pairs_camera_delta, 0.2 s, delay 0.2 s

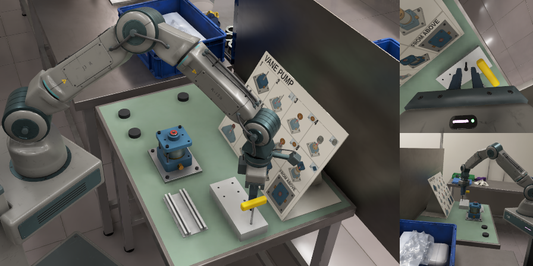R 138 155 1278, -2 76 65, -15 65 -75, 22. Base. Camera 1047, 1 -76 -65

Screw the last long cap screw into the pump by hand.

position x=+0 y=+5 z=+6 rotation rx=-0.2 ry=+0.4 rz=-0.1 | base forward=+0 left=+0 turn_left=+0.0
